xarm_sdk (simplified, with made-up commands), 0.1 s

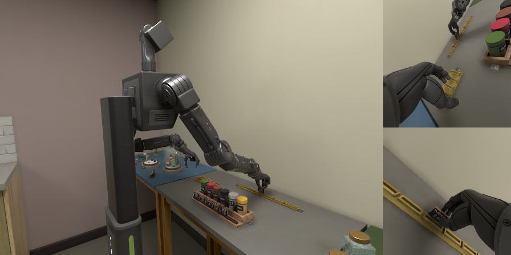R 617 -175 861, 20 0 -98, 98 1 20, 12, tips 13 27 104, 20 52 105, 5 52 105, -8 34 55, -18 32 51. L 373 167 957, 0 0 -100, -87 50 0, 45, tips 13 -10 105, 20 -68 105, 6 -68 106, -9 -34 55, -18 -33 50. Base. Camera -328 -899 1341, 55 83 -11, 83 -56 -3
right.set_servo_cartesian([616.7, -175.5, 861.2, 168.7, -0.1, 90.5])
right.set_gripper_position(132)
right.move_thumb(12.8, 26.7, 104.3)
right.move_index(19.9, 52.0, 105.3)
right.move_middle(4.8, 51.6, 105.0)
right.move_ring(-7.9, 33.6, 55.2)
right.move_little(-17.6, 32.2, 50.6)
left.set_servo_cartesian([372.5, 167.4, 956.6, -179.8, 0.1, -120.0])
left.set_gripper_position(476)
left.move_thumb(12.7, -10.4, 104.6)
left.move_index(20.5, -67.7, 105.3)
left.move_middle(5.6, -68.5, 105.5)
left.move_ring(-8.7, -33.7, 55.5)
left.move_little(-18.0, -32.9, 50.0)
base.move(0.0, 0.0, 0.0)

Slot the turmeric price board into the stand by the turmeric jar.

right.set_servo_cartesian([615.9, -175.9, 859.4, 168.8, -0.1, 91.0])
right.set_gripper_position(47)
right.move_thumb(12.8, 30.8, 104.3)
right.move_index(19.9, 46.8, 105.3)
right.move_middle(4.8, 47.4, 105.0)
right.move_ring(-8.0, 33.6, 54.5)
right.move_little(-17.2, 31.9, 50.5)
left.set_servo_cartesian([372.6, 167.5, 956.6, -179.8, 0.0, -120.0])
left.set_gripper_position(477)
left.move_thumb(12.6, -10.1, 104.6)
left.move_index(20.4, -67.0, 105.4)
left.move_ring(-8.8, -33.8, 55.6)
left.move_little(-17.7, -32.4, 49.7)
base.move(0.1, -0.2, 0.0)
